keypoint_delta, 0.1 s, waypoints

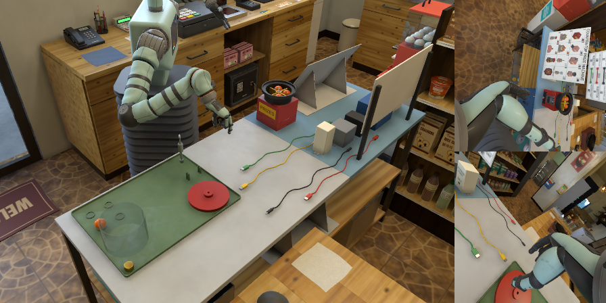R -13 817 1186, 1 100 1, 79 0 -62, 35, tips 13 6 105, 13 72 105, 5 36 62. L -8 689 1991, 34 8 -94, -39 -89 -22, 81, tips 13 10 103, 18 -89 104, 3 -90 105. Base. Camera 1063, 0 62 79, 100 -1 0

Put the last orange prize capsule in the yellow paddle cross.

R460503462503500498492501499t500500500i500500500m500500499 L501499500498502500499502500m500500500 B500500500
